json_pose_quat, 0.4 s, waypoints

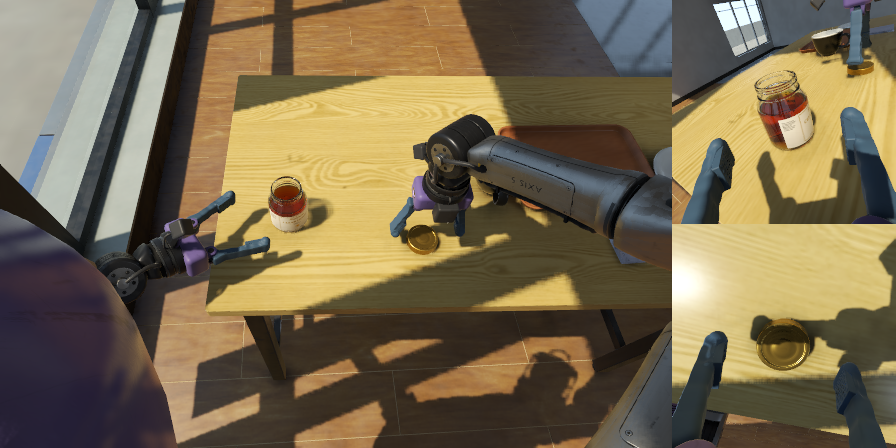R 530 -341 48, 0 0 -100, 0 -100 0, 100. L 534 -22 69, 57 -80 -18, -82 -58 0, 100. Camera 151 -149 675, 53 -4 -85, -3 -100 3
{"right": {"position": [0.530, -0.341, 0.048], "rotation": [0.000, -1.000, 0.000, 0.001], "gripper": 0.100}, "left": {"position": [0.534, -0.022, 0.069], "rotation": [0.294, 0.682, -0.354, 0.568], "gripper": 0.100}}

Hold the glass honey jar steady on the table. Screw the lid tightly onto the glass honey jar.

{"right": {"position": [0.530, -0.340, 0.043], "rotation": [0.000, -1.000, 0.000, 0.000]}, "left": {"position": [0.540, -0.030, 0.060], "rotation": [0.293, 0.682, -0.351, 0.571]}}
